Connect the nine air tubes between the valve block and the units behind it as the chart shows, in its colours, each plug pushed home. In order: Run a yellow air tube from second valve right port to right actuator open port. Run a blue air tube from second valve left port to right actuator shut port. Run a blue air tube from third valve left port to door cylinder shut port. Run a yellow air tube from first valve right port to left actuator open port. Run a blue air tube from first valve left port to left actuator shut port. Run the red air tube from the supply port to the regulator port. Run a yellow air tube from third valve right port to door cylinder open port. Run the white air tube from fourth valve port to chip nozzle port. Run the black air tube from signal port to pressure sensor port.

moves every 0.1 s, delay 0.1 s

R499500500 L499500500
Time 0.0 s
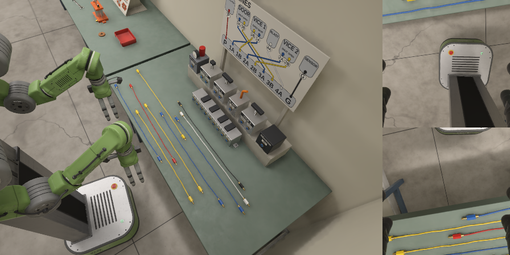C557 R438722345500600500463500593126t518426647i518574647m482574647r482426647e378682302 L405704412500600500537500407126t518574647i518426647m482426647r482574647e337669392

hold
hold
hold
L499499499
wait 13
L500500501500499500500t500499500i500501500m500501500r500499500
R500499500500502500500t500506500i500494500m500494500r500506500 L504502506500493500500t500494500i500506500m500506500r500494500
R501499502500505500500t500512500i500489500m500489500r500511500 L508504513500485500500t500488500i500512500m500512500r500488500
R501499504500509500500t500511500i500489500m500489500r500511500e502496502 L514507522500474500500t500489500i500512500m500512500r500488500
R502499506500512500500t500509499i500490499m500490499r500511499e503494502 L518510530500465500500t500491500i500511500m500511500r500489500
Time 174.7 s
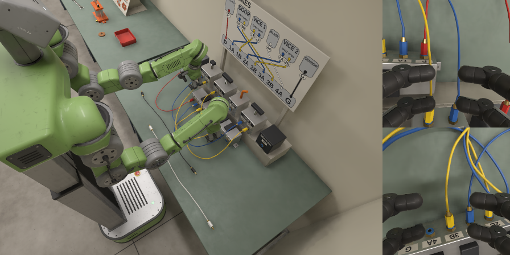C557 R515734394495599516466483592044t519470631i518530631m482530631r482470631e456698346 L491722463492599514434484574021t519518630i518482630m482481631r482518631e425679430

R477482476488513498500 L457498496491486494500
R482485476489512498500r500499500 L462497496491487495500
R486488479491510498500 L467497497492488496500
R492493487494506499500 L479498498495493498500
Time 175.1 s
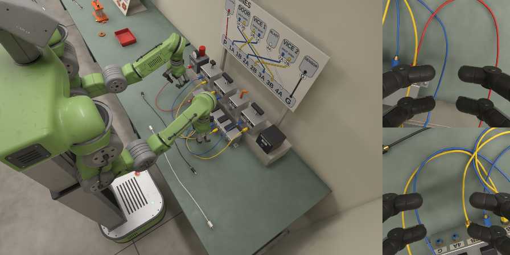C557 R508728386500600504480496598044t519470631i518530631m482530631r482470630e448692342 L477721461499600503423497563021t519518630i518482630m482481631r482518631e410683429

R496498495
L499500500499499501500
L500501500
hold
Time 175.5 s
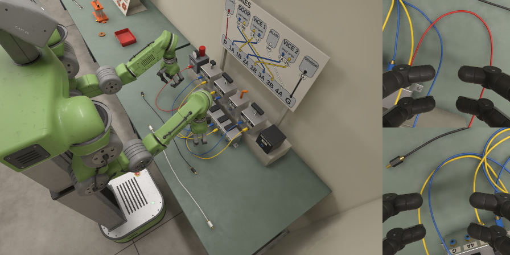C557 R507727383500600500483500599044t519470631i518530631m482530631r482470630e447691342 L474720461500600500420500560021t519518630i518482630m482481631r482518631e408683429

hold
hold
R498500498 L497500499
R498500499 L498500499
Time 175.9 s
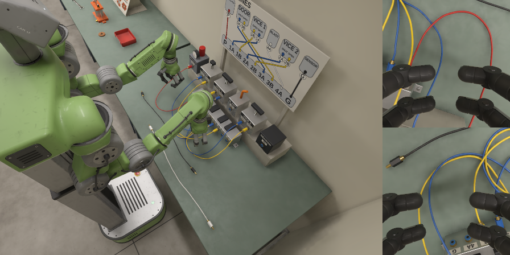C557 R506727383500600500483500599044t519470631i518530631m482530631r482470630e447691342 L473720461500600500420500559021t519518630i518482630m482481631r482518631e408683429

hold
hold
hold
R502503488500505500500t500506500i500494500m500494500r500505500 L495504493500495499500
R506507476500511500500t500511500i500489500m500489500r500511500 L491509485500490499500
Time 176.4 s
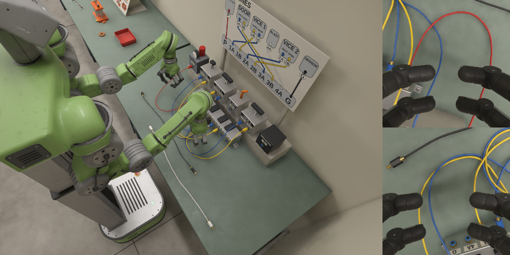C557 R506727383500600500484500599044t519470631i518530631m482530631r482470630e447692341 L473721461500600500419500559021t519518630i518482630m482481631r482518631e407684428

R511511464500516500500t500503499i500496499m500496498r500504499 L487514477500485500500
R516513458500518500500t500507496i500487494m500487493r500513494 L485516473500482500500
R518515453500519500500t500499500i500497500m500496500r500503500 L485519471500481500500
R518515452499520500500t500500501i500497502r500503502 L484520472500480501500
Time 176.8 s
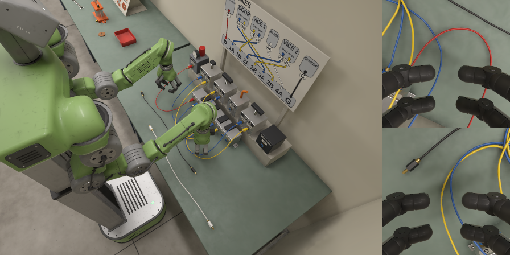C557 R512733366500600501510499600022t519480629i518518628m482517627r482482627e446697337 L467728450501600500407501537021t519518630i518482630m482481631r482518631e400692423

R516515450499520500500t500500502i500501503e499506490 L484520472499480501500
R514515448499520499500t500502499i500496499m500497499r500503499e498504489 L484519471499480500500e480518488
R511514446499520499500t500510495i500484492m500484492r500516492e498505489 L484519471499480500500e478513489
R508514446499521499500t500503499i500497499m500497499r500503499e500503494 L483519471500480500500e478510490
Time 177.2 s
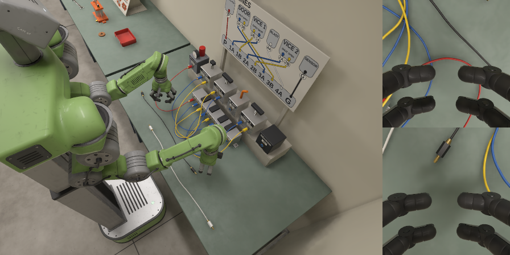C557 R518739347500600500534500594021t519480630i518517630m482517630r482483629e446699332 L462735440501600500401501512021t519518630i518482630m482481631r482518631e391699418

R504514445499521499500t500500501i500505502m500505502r500496502e499500495 L483519471500480500500e477509491
R501515445500520499500t500497503e497499495 L484519472499480500500e478509493
R498515446500520500500 L484519472499479500500
R496514448499520500500i500502501m500502501r500498501 L484519472499479500500
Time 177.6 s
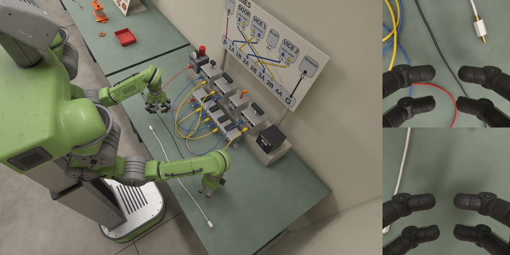C557 R519745325500600501560499580019t519482630i518517630m482517630r482483630e445700328 L455743428500600500401500484021t519518630i518482630m482481631r482518631e382704415

R494514450499520499500 L484519472500480500500
R493514453499519499500 L484519473499481500500
R494512460499517500500 L486516476499484500500
R497509469499513500500 L489512482499487501500
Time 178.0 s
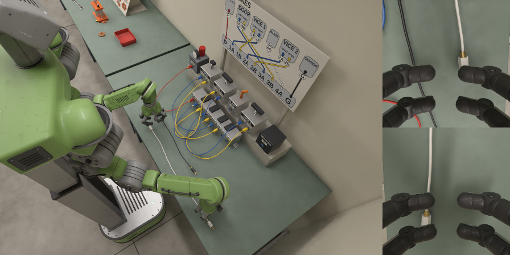C557 R517751303500600501581499558021t519482630i518519631m482518630r482482630e445703325 L448751416501600500411501455021t519518630i518482630m482481631r482518631e374710414

R499505482499507500500 L494507490500492501500
hold
L499500500
hold
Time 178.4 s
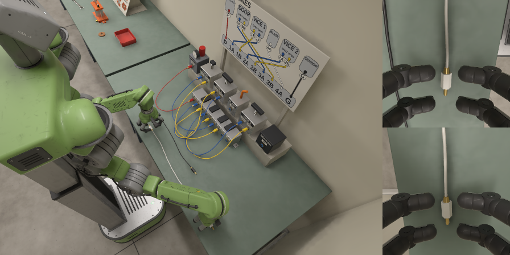C557 R517753298500600501585500553021t519482630i518519631m482518630r482482630e446704324 L447753414500600501414500449021t519518630i518482630m482481631r482518631e373712414

hold
hold
R500499500
R500499501 L500499500
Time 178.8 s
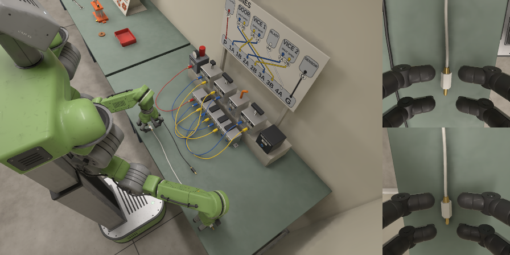C557 R517753298500600500585500553021t519482630i518519631m482518630r482482630e446704324 L447753414500600500414500449021t519518630i518482630m482481631r482518631e373712414

hold
hold
hold
R499512499 L499513500499501499500
R499524498500499500500 L499525499
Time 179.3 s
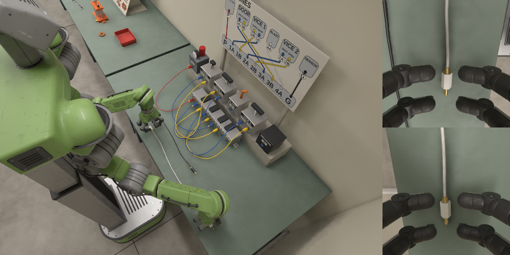C557 R517753298500600500585500553021t519482630i518519631m482518630r482482630e446705324 L447753414500600500414500449021t519518630i518482630m482481631r482518631e373713414

R499529499 L498529499
R500524499 L499525499
R499516500 L499517500
R498509500 L499509500
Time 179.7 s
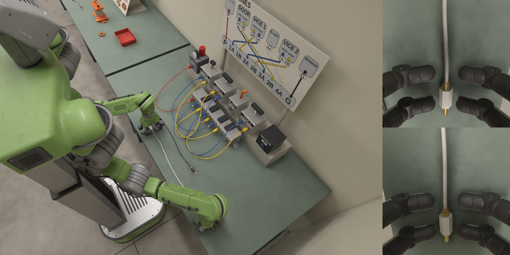C557 R517764298499600500584500554021t519482630i518519631m482518630r482482630e445709324 L447764413500600499414500450021t519518630i518482630m482481630r482518631e372717414

hold
hold
Rt499499501 L498503501500501500500m500500501r500501501
Li500499501
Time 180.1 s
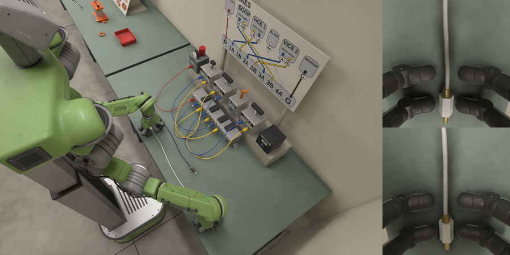C557 R517765298500600500584500554020t519482630i518518630m482518630r482482630e445709324 L447765413501600499413500450020t519518630i518482630m482482630r482518630e371717414

Rr500499501 Lt500501501
Rt500502501i500498501m500498501r500502501 Lt500498501i500502501m500502501r500499501
Rt500504500i500495500m500496500r500504500 Lt500496501i500504501m500504501r500496501
Rt500504500m500495500r500505500
Rt500504500i500495500m500495500r500505500 Lt500496500i500505500m500505500r500496500
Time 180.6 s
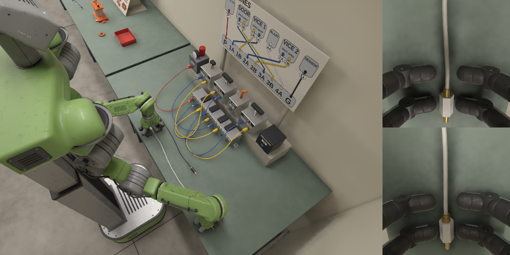C557 R517765298500600500584500554013t518485630i518515630m482515630r482485630e445709324 L447765413501600500413501450014t519515630i518485631m482485630r482515630e371717414

Ri500496500m500495500r500504500 Lt500497500i500505500m500505500r500496500
Rt500502500i500496500m500501500r500499500 Li500505500m500500501r500501500
Rt500503500i500495500r500499500 Lt500497500i500505500
R499502501500500500500t500503500 Lt500497500i500505500
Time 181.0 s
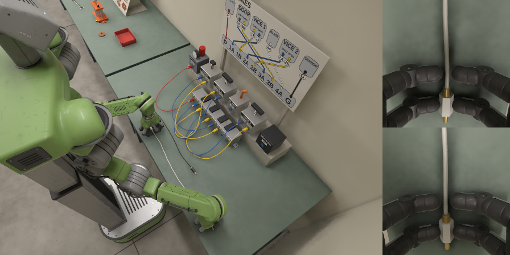C557 R517765298500600500584500554006t518489630i518510630m482514630r482486630e445709324 L447765413501600500413501450005t519511630i518490630m482487630r482515630e371717414

Rt500503501i500496501 Lt500497501i500504501m500499501r500501501
Rt500503501i500496501 Lt500497501i500504501
Rt500503501i500495501 Lt500497501i500505501
Rt500504500i500495500 Lt500496500i500505500
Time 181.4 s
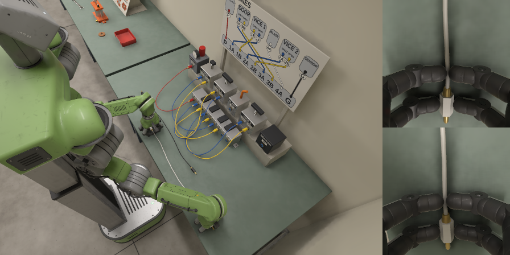C557 R517765298501600500584500554000t518491631i518507631m482515630r482485630e445709324 L447765413501600499413501450000t519509631i518493631m482486630r482516630e371717414

Rt500502499i500497499 L499504500t500500499i500501499m500501500
Rt500507495i500488492m500489495r500511494 Lt500493495i500512492m500512494r500488494
Rt500514489i500478483m500478486r500522486 Lt500486489i500522483m500522485r500478486
Rt500519485i500472475m500473479r500528479 Lt500481486i500528476m500528479r500472480
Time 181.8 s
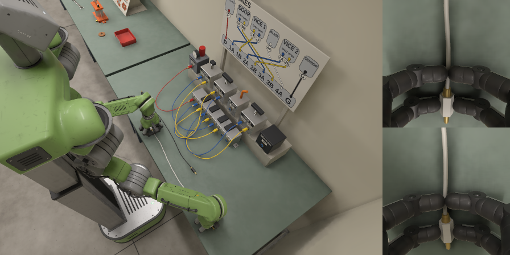C557 R517765298500600500584500554000t518493630i518505630m482512628r482488629e445709324 L447765413501600499413500450000t519507629i518496629m482489628r482513628e371717414

R499500501t500517487i500474479m500476483r500525483 L498502500i500526478m500526480
R499493502t501514490i500478484m500479488r500522487 L499496499m500526481r500474482
R500484502t501513491i500479484m500478487r500522487 L499490499m500526482
R504470503500499500500t501514490i500478483m500477485r500523485 L500481498i500524480m500525483r500475483
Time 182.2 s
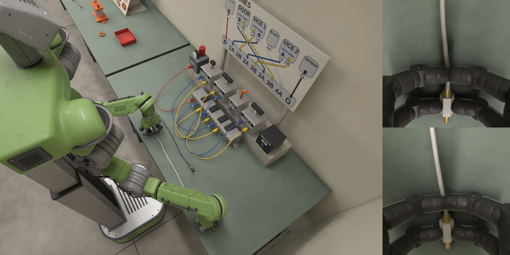C557 R517761298500600500584500554000t519494629i518503629m482512629r482489629e445708324 L447763413500600500413500450000t519506628i518497628m482490629r482513628e371717414

R509461506500498500500t500515489i500477481m500476483r500524483 L501473498i500525479m500526481r500474482
R511459518500495500500i500476481m500475483 L503466501500503500500
R510465532500491500500t500516488i500475480m500475482r500525482 L504463506500506500500t500483487
R506475545500487500500t500517487i500474479m500474481r500526481 L506467512500510500500
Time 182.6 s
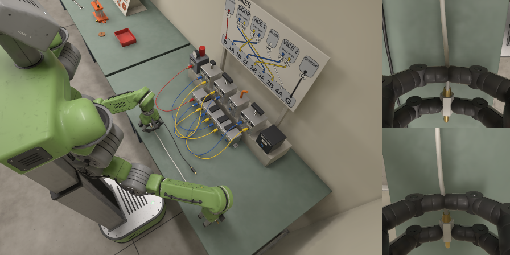C557 R521747305501600500580500560000t519494629i518504629m482512629r482489629e448702325 L448751413501600499411501454000t519506629i518497629m482490629r482512629e375712414

R503485551500486501500i500474478 L506475518500513500500
R500491554500486501500m500473480r500527480 L506483522500515501500
R498492554501486500500 L505488523500515501500
R494492554501486500500 L505490523501515500500
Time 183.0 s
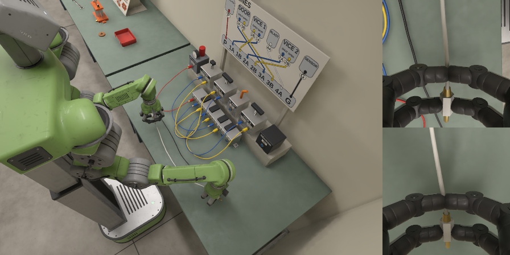C557 R522742329500600499565500576000t519494629i518504629m482512629r482489629e448700329 L452742423500600499403500475000t519506629i518497629m482490629r482512629e379705414

R490492554501486500500 L504491523501515499500
R488492553501487500500 L504491522501515500500
R485492552501487500500 L505491522500515500500
R482492551501487500500e497500505 L505490522500515500500e509485503
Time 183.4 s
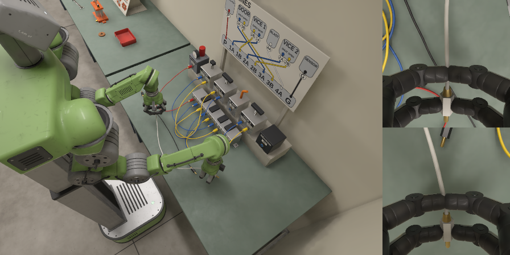C557 R518739351501600499549501587000t519494629i518504629m482512629r482489629e446699333 L454739432500600499400500496000t519506629i518497629m482490629r482512629e383700415

R479492550501487500500e498502505 L505490522501515499500e509487504
R477492549501486501500e498503505 L505491522501515499500e510492505
R474492547501486501500e500503506 L505492522501515500500e512496506
R472491546501486500500 L505490523501515500500e514496507
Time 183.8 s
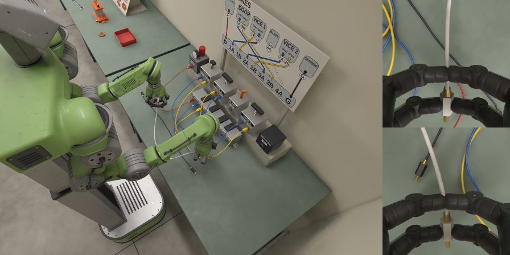C557 R510736369500600499534500594000t519494629i518504629m482512629r482489629e445700337 L456736440500600499401500515000t519506629i518497629m482490629r482512629e387696417

R470492545501486500500e497500505 L505490523501515500500e513496508
R468491544501485501500 L505491522500515500500
R467491542500484501500e499497506 L504491521500514500500e512495508
R471491539500485501500 L504492519500513500500
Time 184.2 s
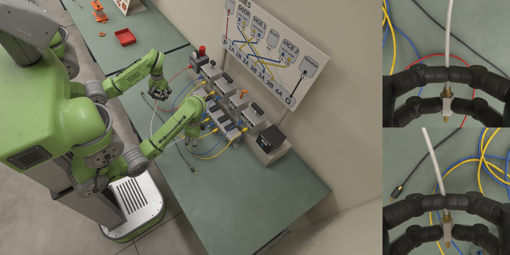C557 R497732388501600499513500599000t519494629i518504629m482512629r482489629e443698341 L459732449500600499407500536000t519506629i518497629m482490629r482512629e392694420

R478492533501488501500 L504493515501511499500e510499507
R488494520501493501500 L502496508e506501504
R495498507501497500500 L500498503e502502502
hold
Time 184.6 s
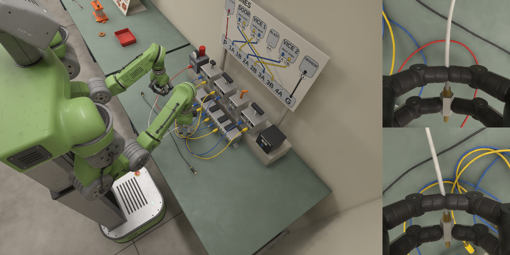C557 R492730397500600499501501600000t519494629i518504629m482512629r482489629e443696344 L460731454500600500411500545000t519506629i518497629m482490629r482512629e395694422

hold
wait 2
R500500499
hold
L499499499
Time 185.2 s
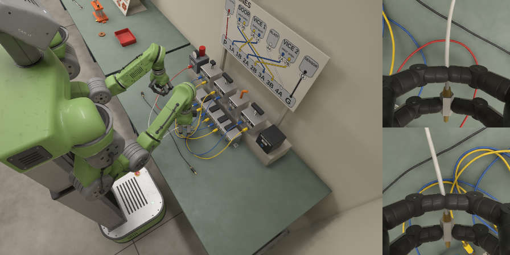C557 R492731397500600500501500600000t519494629i518504629m482512629r482489629e443696344 L460731454500600500410500545000t519506629i518497629m482490629r482512629e395694422

R500499499
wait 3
B500497500
B501487500
B503473500
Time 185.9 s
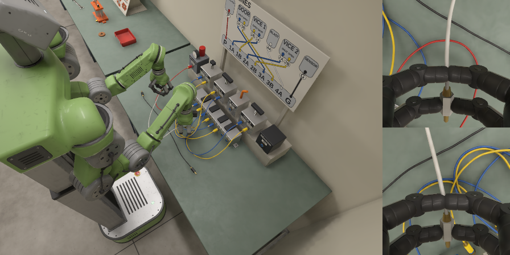C557 R492730396501600500501500600000t519494629i518504629m482512629r482489629e444696342 L461731453501600500410501545000t519506629i518497629m482490629r482512629e396694420

B505459500
B506449500
B506443500
B507441500
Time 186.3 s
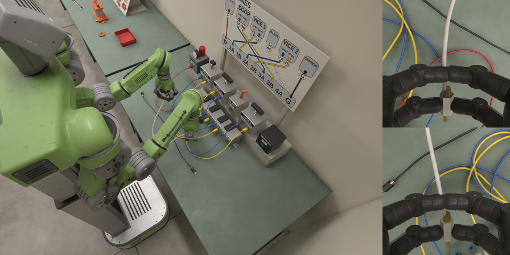C557 R503731382500600500501500600000t519494629i518504629m482512629r482489629e456696327 L471730439500600500410500545000t519506629i518497629m482490629r482512629e408694405

B506443500
B506450500
B504460500
B503473500
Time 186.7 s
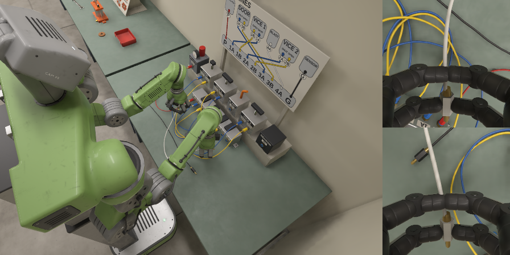C557 R518731363500600500501500600000t519494629i518504629m482512629r482489629e469696311 L486730419500600500410500545000t519506629i518497629m482489629r482512629e420694389

B501487500
hold
hold
hold
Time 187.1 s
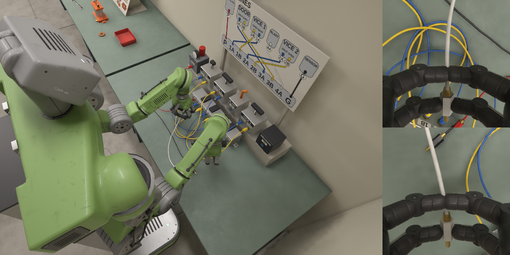C557 R520731360500600500501500600000t519494629i518504629m482512629r482489629e471696308 L488730417500600500410500545000t519506629i518497629m482490629r482512629e422694386

hold
hold
Li500526478
hold
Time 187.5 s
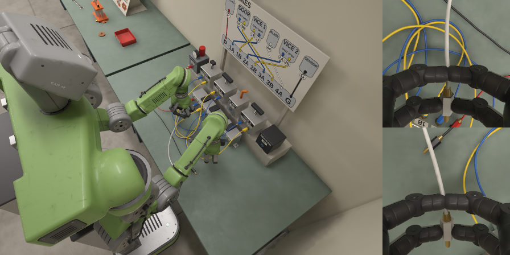C557 R520731361500600500501500600000t519494629i518504629m482512629r482489629e471696308 L488730417500600500410500545000t519506629i518496629m482490629r482512629e422694386

hold
hold
hold
hold
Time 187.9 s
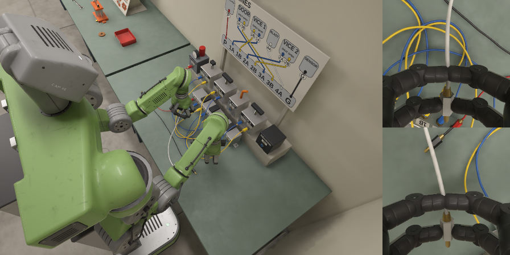C557 R520731361500600500501500600000t519494629i518504629m482512629r482489629e471696308 L488730418500600500410500545000t519506629i518496629m482490629r482512629e422694386

hold
R498504507502496501500 L511497499500504500500
R496509517504492501500 L522494499500508500500
R496514527507488502500 L535494499500512500500
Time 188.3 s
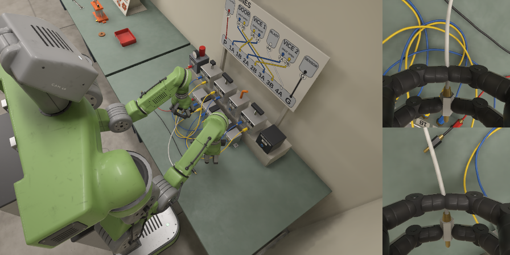C557 R519732363499600502498498600000t519494629i518504629m482512629r482489629e472698309 L491730417500600500412500548000t519506629i518496629m482490629r482512629e426693387

R496517532508486502500e507519512 L542495499500515500500e520495506
R497520534509485502500e504510507 L547500499500517499500e538490510
R499522533510484502500e501501503 L548505498500517499500e539493510
R504524531511484503500 L548508499500517499500
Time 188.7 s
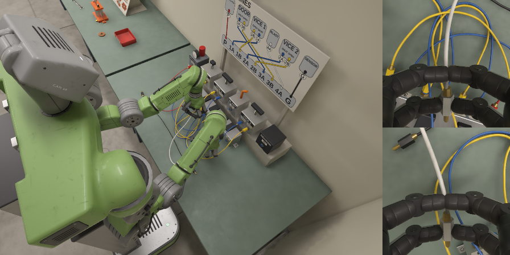C557 R518739376495599511478488597000t519494629i518504629m482512629r482489629e474702314 L508730417499600499424500565000t519506629i518496629m482490629r482512629e441689391

R509526528510484503500 L547510500500517499500
R513528526510484502500 L546508502500517499500
R515527525509485502500 L543505503501515498500
R515522522508489502500 L535502504501510498500
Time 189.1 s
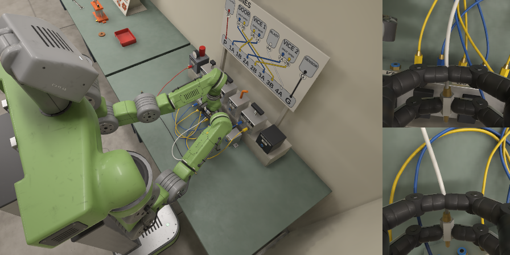C557 R522751388487597522458475587000t519494629i518504629m482512629r482488629e480705319 L527733417498600499442499581000t519506629i518496629m482490629r482512629e458685395

R513515517505493501500 L525500504500506498500
R507507509503497500500 L512499502m500527480r500473481
R502502502502499499500
R499499499 Lt499482485i500527476
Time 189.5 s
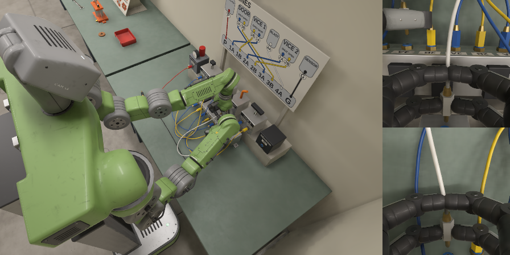C557 R527756395483595526451469581000t519494629i518504629m482512629r482488629e484705322 L537734419499600499448500585000t519507630i518496630m482490629r482513629e464683396

L499498499t499481485r500473480
hold
L500500500m500527479
Li500528476
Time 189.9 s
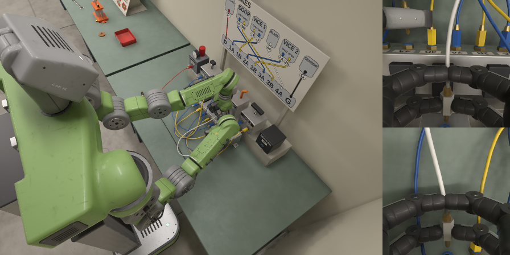C557 R527756394484595526451469581000t519494629i518504629m482512629r482488629e484705322 L536734419500600500448500585000t519507630i518496630m482490630r482513629e464683396

hold
hold
hold
hold
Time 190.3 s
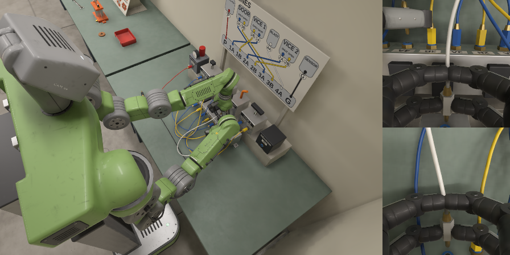C557 R527756394484595526451469581000t519494629i518504629m482512629r482488629e484705322 L536734419500600500448500585000t519507630i518496630m482490630r482513629e463683396

hold
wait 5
R503499502500501499500 L503499502501500499500
R507498504 L507499504501501498500
R509498505501501499500 L509499505
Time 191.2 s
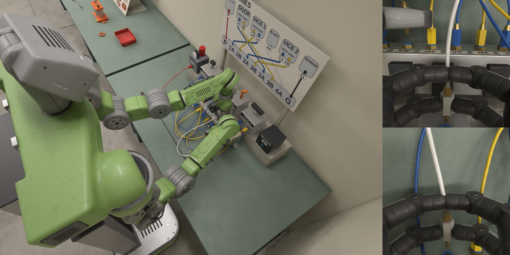C557 R528756395485595527451469582000t519494629i518504629m482512629r482488629e485705323 L537734419501600500448500585000t519507630i518496630m482490630r482513629e464683396

R509499504 L508499505
R508499504 L507499505
R507498505 L506499505
R508499505 L507499505
